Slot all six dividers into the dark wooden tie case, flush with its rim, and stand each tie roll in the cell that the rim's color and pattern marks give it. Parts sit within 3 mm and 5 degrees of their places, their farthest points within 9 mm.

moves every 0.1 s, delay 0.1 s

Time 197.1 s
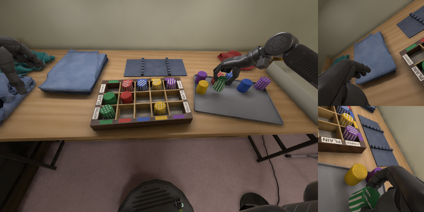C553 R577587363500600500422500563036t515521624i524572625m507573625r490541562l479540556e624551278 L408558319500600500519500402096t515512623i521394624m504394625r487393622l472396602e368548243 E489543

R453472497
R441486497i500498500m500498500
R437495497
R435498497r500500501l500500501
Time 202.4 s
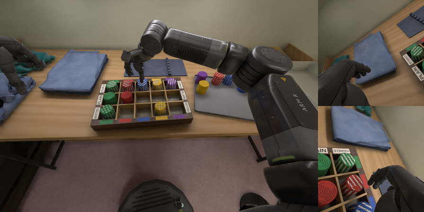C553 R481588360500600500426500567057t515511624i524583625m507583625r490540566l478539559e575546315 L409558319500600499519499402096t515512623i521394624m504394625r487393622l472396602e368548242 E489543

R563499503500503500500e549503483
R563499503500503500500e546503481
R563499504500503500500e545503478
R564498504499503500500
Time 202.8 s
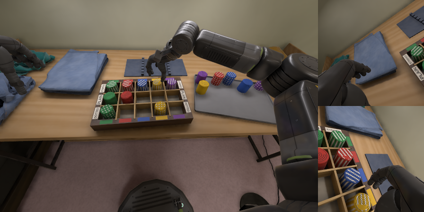C553 R505588362500600501428499570057t515511624i524583625m507583625r490540566l478539559e594547307 L409558319500600499519499402096t515512623i521394624m504394625r487393622l472396602e368548243 E489543

R563498503499503500500
R564499503500503499500
R563499504500502499500
R563499504500503499500
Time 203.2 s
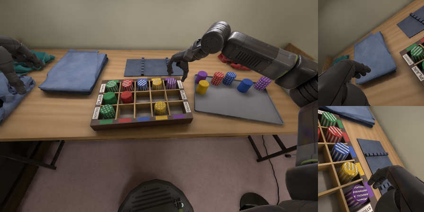C553 R528588363500600501431500573057t515511624i524583625m507583625r490540566l478539559e609549297 L409557319500600500519499402096t515512623i521394624m504394625r487393622l472396602e368548243 E489543

R563499504500503500500e528500472
R563499504500503500500e525499473
R563499504500503500500e522500474
R563498503e518501477
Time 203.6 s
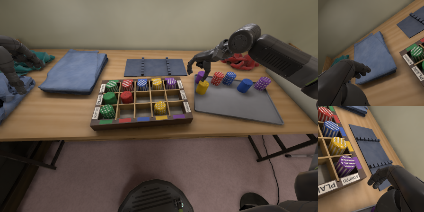C553 R552588365500600500434500575057t515511624i524583625m507583625r490540566l478539559e619550287 L408557319500600499519499402096t515512623i521394624m504394625r487393622l472396602e368548243 E489543

R562498503500503500500
R562498503500503500500
R562500503500503500500
R562499504500503500500
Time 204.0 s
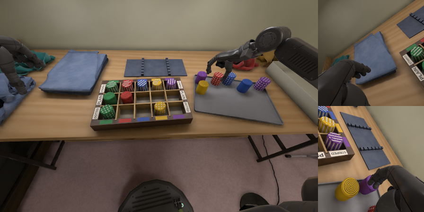C553 R573588367500600500436500577057t515511624i524583625m507583625r490540566l478539559e623550280 L408558319500600500519499402096t515512623i521394624m504394625r487393622l472396602e368548243 E489543

R563499504500503499500
R562498504500503499500
R561500503
R559504503500502500500
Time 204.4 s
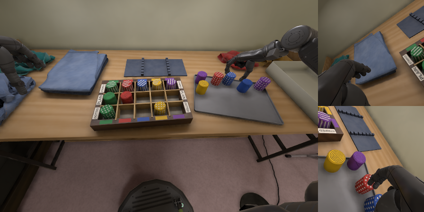C553 R599588369500600500440500580057t515511624i524583625m507583625r490540566l478539559e626551275 L408558319500600499519499402096t515512623i521394624m504394625r487393622l472396602e368548243 E489543

R550509502500502500500e499500503
R537511502e498500503
R522509501e498500503
Re499500502
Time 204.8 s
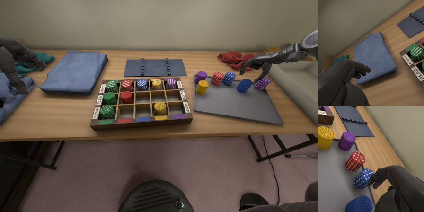C553 R616591370500600500441500581057t515511624i524583625m507583625r490540566l478539559e625551276 L408558319500600500519500402096t515512623i521394624m504394625r487393622l472396602e368548243 E489543

hold
R499498499
hold
R500499499
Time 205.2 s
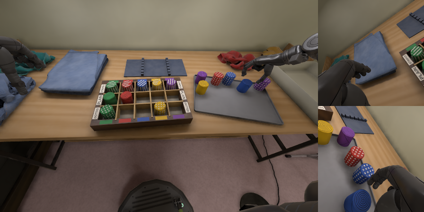C553 R619593370500600500441500581057t515511624i524583625m507583625r490540566l478539559e625551276 L408558319500600499519499402096t515512623i521394624m504394625r487393622l472396602e368548243 E489543

R499504499
R499509499
R498515499
R499517499
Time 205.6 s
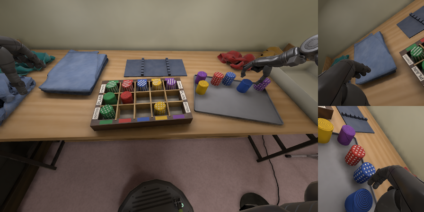C553 R618595370500600500441500581057t515511624i524583625m507583625r490540566l478539559e625552276 L408558319500600499519499402096t515512623i521394624m504394625r487393622l472396602e368548243 E489543

R499517499
R499514499t500503500i500497500m500497500
R499509499t500508500i500491500m500492500
Rt500502500i500499500m500499500
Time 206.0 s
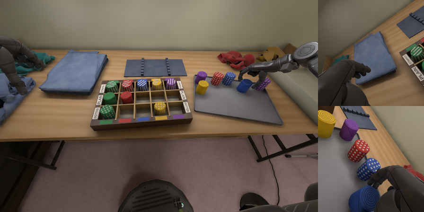C553 R618602370500600500441500581052t515513625i524580625m507580625r490540566l478539559e625554276 L408558319500600499519499402096t515512623i521394624m504394625r487393622l472396602e368548243 E489543

R499500499t500504500i500499500m500499500r500500498l501500499
Rt500503500i500497500m500496500r499500500l501500501
Rt500504500m500495500
Rt500504500i500495500m500495500r500500501l500500501
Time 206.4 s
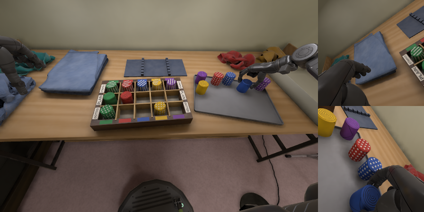C553 R618603370500600500441500581046t515516625i524577625m507577625r490540565l479539559e625554276 L408558319500600499519499402096t515512623i521394624m504394625r487393622l472396602e368548243 E489543

Rt500501500i500499500m500499500
Rt500504500i500499500m500498500r500500498l500500499
Ri500499500r500500497l500500497
Ri500498500
Rt501504499i500497500m500497499r500501498
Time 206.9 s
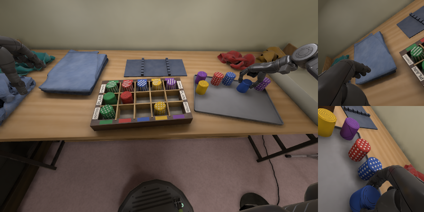C553 R618603370500600500441500581040t515519625i524574625m507574625r490540564l478539557e625554276 L408558319500600499519499402096t515512623i521394624m504394625r487393622l472396602e368548243 E489543

Rr500501498l500501499
R499493499t500504499
R499485499
R499470499l501500499
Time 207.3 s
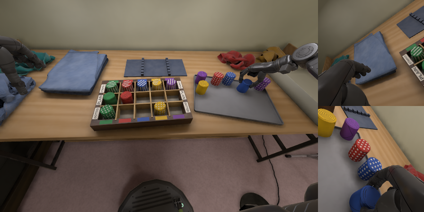C553 R618601370500600500441500581036t515521624i524573625m507573625r490541562l478540556e625554276 L408558319500600499519499402096t515512623i521394624m504394625r487393622l472396602e368548243 E489543

R499456499
R491449497
R476454494500499500500m500498500
R460468491500497500500
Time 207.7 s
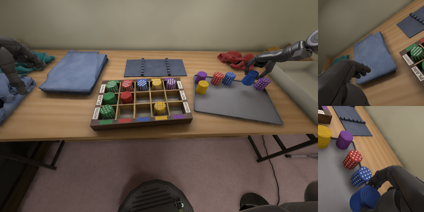C553 R615584370500600500441500581036t515522624i524572625m507573625r490541562l479540556e625550276 L408558319500600499519499402096t515512623i521394624m504394625r487393622l472396602e368548243 E489543

R448483489500497500500i500498500
R442494488500497500500e503497495
R439499487500497500500t500503500
R439499487500496500500
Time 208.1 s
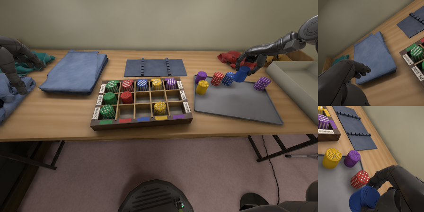C553 R594580366501600501438500578035t515522624i524571626m507572625r490541562l479540556e626549274 L408558319500600499519499402096t515512623i521394624m504394625r487393622l472396602e368548243 E489543

R439499487500496500500t500502500
R440499487500496500500r500500501l500500501
R440499487499496501500t500501500
R440499487499496501500l500499502e491497515
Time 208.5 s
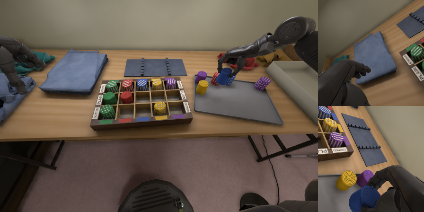C553 R572581361501600500434500575034t515522624i524571626m507572625r490541562l479540556e625549278 L408558319500600499519499402096t515512623i521394624m504394625r487393622l472396602e368548243 E489543

R440498488500497501500r500500501
R439498487501497500500t500501500r500500501
R439499487500497500500r500500501
R440499487500496500500r500500501
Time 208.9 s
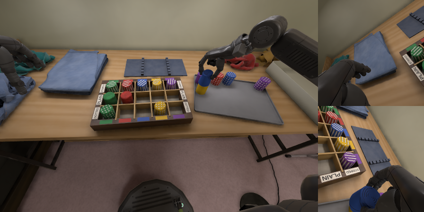C553 R549580356501600500431500572035t515522624i524571626m507572625r490541563l479539558e620548285 L408558319500600499519499402096t515512623i521394624m504394625r487393622l472396602e368548243 E489543

R441499488500496500500e477495527
R441499487500496501500l500500501e475494527
R441499487500497501500e471494528
R440499487500497501500e466496530
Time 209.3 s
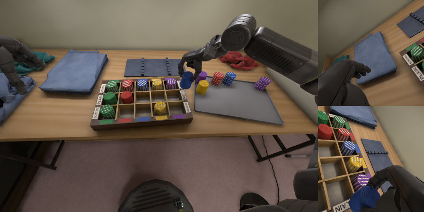C553 R527581352500600500427500569035t515522624i524571626m507572625r490541564l478539558e610546296 L409558319500600499519499402096t515512623i521394624m504394625r487393622l472396602e368548243 E489543

R440498487501497500500e464495529
R440499487501496500500e461494528
R441499488500496500500
R442501488500497500500r500500501
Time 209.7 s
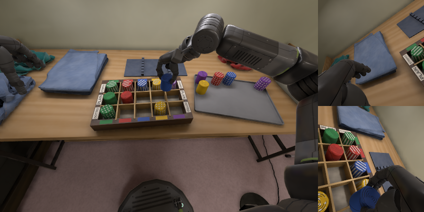C553 R504581347500600500424500565035t515522624i524571626m507572625r490541564l478539558e596544306 L409558319500600499519499402096t515512623i521394624m504394625r487393622l472396602e368548243 E489543

R444504488500497500500
R451507489
R464510491
R480509495
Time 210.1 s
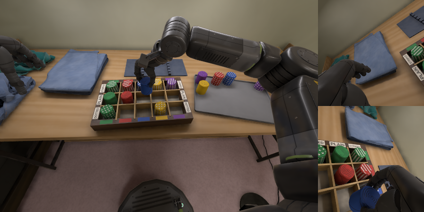C553 R485583343501600500422501563034t515522624i524571626m507572625r490541565l478539559e581544313 L409558319500600499519499402096t515512623i521394624m504394625r487393622l472396602e368548243 E489543

hold
R499500499
hold
hold
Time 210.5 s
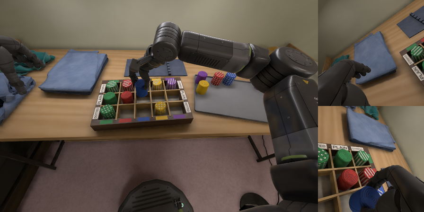C553 R483585343501600500422500563034t515522624i524571626m507572625r490541565l478539559e579545314 L409558319500600500519499402096t515512623i521394624m504394625r487393622l472396602e368548243 E489543

hold
hold
R502499499
R503499500
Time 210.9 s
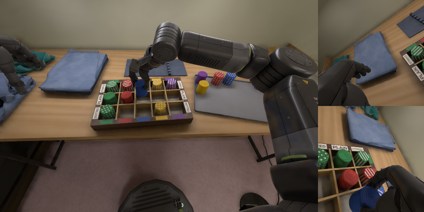C553 R483585343501600500422500563034t515522624i524571626m507572625r490541565l478539559e579545314 L409558319500600500519499402096t515512623i521394624m504394625r487393622l472396602e368548243 E489543

hold
hold
hold
hold
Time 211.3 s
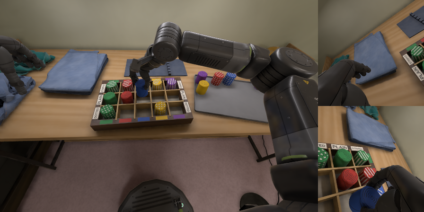C553 R483585343501600500422500563034t515522624i524571626m507572625r490541565l478539559e579545314 L409558319500600499519499402096t515512623i521394624m504394625r487393622l472396602e368548243 E489543

R501508498e501501500
R502518497
R502531498
R502535499
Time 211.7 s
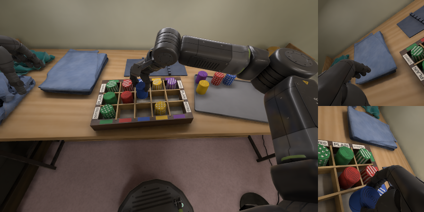C553 R483591343501600500422500563034t515522624i524571626m507572625r490541565l478539559e580547314 L409557319500600499519499402096t515512623i521394624m504394625r487393622l472396602e368548243 E489543

R501532499
R501522499t500501500
R501510499t500498500i500503500m500502500
R501505499t500493500i500508500m500507500l501500501
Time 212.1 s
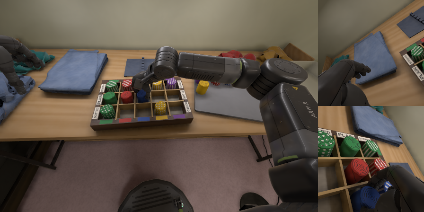C553 R483600343501600500422500563035t515522624i524571626m507572625r490541565l478539559e580552314 L409557319500600499519499402096t515512623i521394624m504394625r487393622l472396602e368547243 E489543

Rt500490500i500511500m500511500r500500501
Rt500491500i500509500
hold
Ri500504500
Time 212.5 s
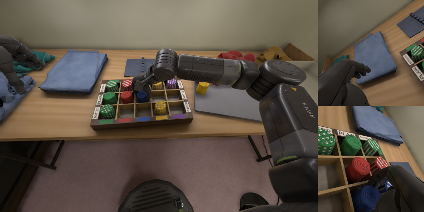C553 R483601343501600500422500563055t515512625i523580626m507583625r490541566l479539559e580553314 L409557319500600500519499402096t515512623i521394624m504394625r487393622l472396602e368548243 E489543

hold
R501494499i501504500
R501485499i501504500
R506473501i501504500e505485498
R515463504i500500499e511480496
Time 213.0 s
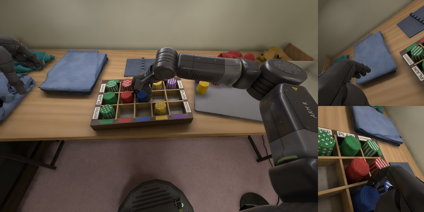C553 R483599343501600500422500563058t515511624i524584626m507583625r490541566l479539560e580552314 L409557319500600499519499402096t515512623i521394624m504394625r487393622l472396602e368547243 E489543

R530465508i500499500e523483491
R546479512e535494485
R557493515i500499500e544501479
R561499516
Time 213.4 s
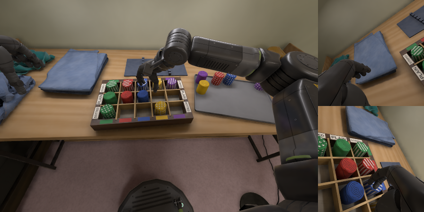C553 R493588346501600500422500563058t515511624i524584625m507583625r490541566l479539560e588546311 L409557319500600499519499402096t515512623i521394624m504394625r487393622l472396602e369548243 E489543

R561499516
R560498517
R560499517
R561499517
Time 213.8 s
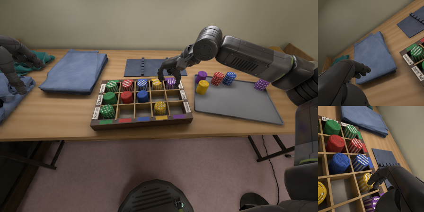C553 R518588353500600500422500563057t515511624i524583625m507583625r490541566l479539560e607549299 L409558319500600499519499402096t515512623i521394624m504394625r487393622l472396602e368548243 E489543

R560499516e526501476
R561498517e523500477
R560501516e520501478
R557505516e515504483
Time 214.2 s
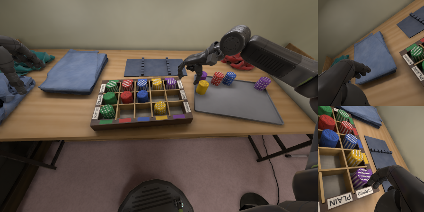C553 R538588359500600500422500563057t515511624i524583625m507583625r490541566l479539560e614550292 L408557319500600499519499402096t515512623i521394624m504394625r487393622l472396602e368548243 E489543

R549509513e511504487
R537513510
R522509505
R509505502
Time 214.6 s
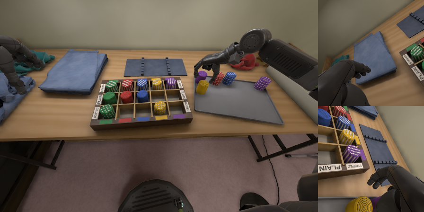C553 R558592364500600500422500563057t515511624i524583625m507583625r490541566l479539560e619552286 L408557319500600499519499402096t515512623i521394624m504394625r487393622l472396602e368548243 E489543

hold
hold
hold
hold
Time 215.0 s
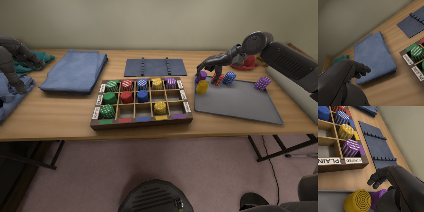C553 R559593365500600500422500563057t515511624i524583625m507583625r490541566l479539560e619552286 L408557319500600499519499402096t515512623i521394624m504394625r487393622l472396602e368548243 E489543

hold
R499499498
hold
hold
R499498499
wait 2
